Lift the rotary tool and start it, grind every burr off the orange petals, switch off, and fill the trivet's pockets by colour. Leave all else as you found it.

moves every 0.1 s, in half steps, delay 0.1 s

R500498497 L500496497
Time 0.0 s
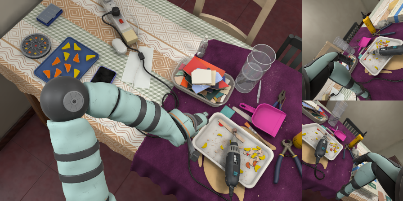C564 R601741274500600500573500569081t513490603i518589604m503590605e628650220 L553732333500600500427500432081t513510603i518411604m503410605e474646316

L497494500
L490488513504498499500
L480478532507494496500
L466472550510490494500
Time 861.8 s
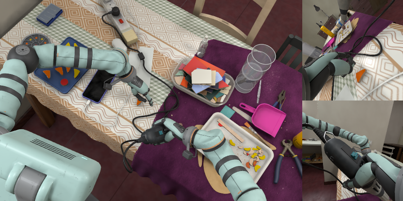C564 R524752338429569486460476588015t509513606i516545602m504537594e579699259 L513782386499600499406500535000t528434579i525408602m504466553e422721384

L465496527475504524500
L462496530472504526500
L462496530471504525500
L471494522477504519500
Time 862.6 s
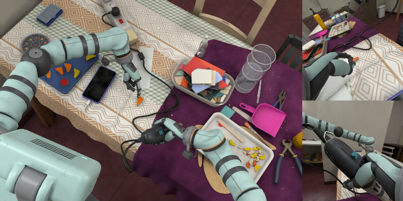C564 R524752338429569486460476588015t509513606i516545602m504537594e579699259 L502782395474592471410487541000t528435579i525408602m504466553e432722383

hold
hold
hold
hold
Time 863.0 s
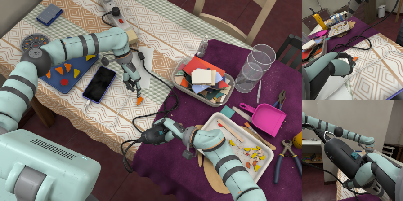C564 R524752338429569486460476588015t509513606i516545602m504537594e579699259 L502782395473592471410487540000t528435579i525408602m504466553e432722383

R493496501502502499500 L500504497
R487498506500504500500 L502512496501502502500e519522492
R477500517501508502500 L502516496e521526490
R470502523503510503500 L500516497e518522490
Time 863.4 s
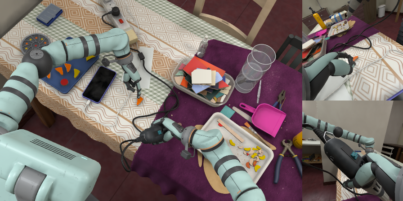C564 R522753338428568487461476589015t509513606i516545602m504537594e579700259 L502783395473592471410486541000t528435579i525408602m504466553e433724382

R465502524503510503500 L500514497e515516493
R462504527504512502500 L497512497
R464506528503512503500 L496514495i498500500
R465504530503512503500 L497514497
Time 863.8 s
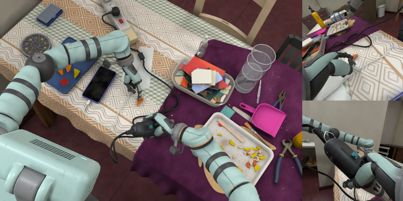C564 R514755345426567495470473591015t509513606i516545602m504537594e577705265 L502786395474592471410487541000t528435579i528405600m504466553e434727381

R464504528503512503500 L499512498501500504500
R464506528503514503500 L496510498i495507503
R465504530503514503500 Li493505503
R464504528504512502500 Li492506503
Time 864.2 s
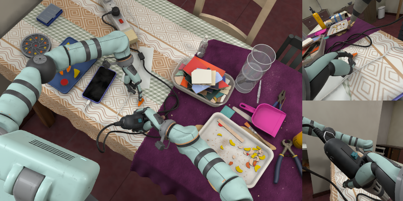C564 R506757352424564503479471593015t509513606i516545602m504537594e575710270 L503787395475592470410489541000t528435579i529403599m504466553e435728381

R464504528504512502500 Li491507503
R465504527503512503500
R465504527503512503500 Li491510504
R468504527503512503500 Li492512505
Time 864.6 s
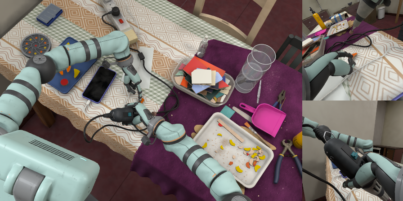C564 R499758358423563509487469594015t509513606i516545602m504537594e572714274 L503787395475592470410489541000t528435579i529402599m504466553e435728381

R476506521501508502500 Li491513505
R482504516 Li491513505
R488504510502504499500 L496510498i491512504
R492504509 Li490513504
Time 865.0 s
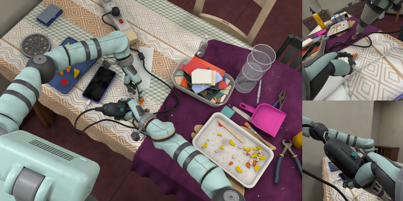C564 R493761363422561515493468594015t509513606i516545602m504537594e568720279 L503787395475592470410489542000t528435579i528404600m504466553e435728381

R494504508500500500500
R494504508 Li490515505
R494504508 Li489516505
R494504508
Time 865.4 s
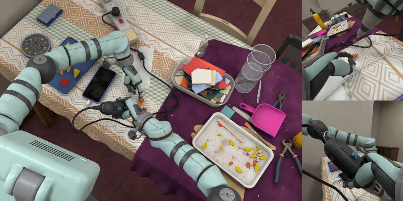C564 R491762365422561515493468594015t509513606i516545602m504537594e567722280 L503787395475592470410489542000t528435579i527404600m504466553e435728381

R494506508 Li489515505
R494506508 Li489515505
R494504508 Li488516505
R494504508 Li488517505
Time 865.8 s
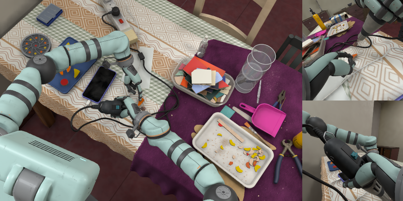C564 R490765367422561515493468594015t509513606i516545602m504537594e565724282 L503787395475592469410490542000t528435579i527404601m504466553e435728381

R495504507 Li488518505
R495504507 Li490518505
R497502505
R498500504 Li492517504
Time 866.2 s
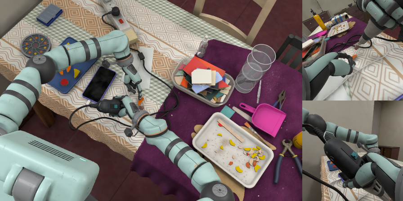C564 R488767369422561515493468594015t509513606i516545602m504537594e563726283 L503786395476592469410490542000t528435579i523407602m504466553e435728381

Li492516504
hold
Li493516503
Li493515503
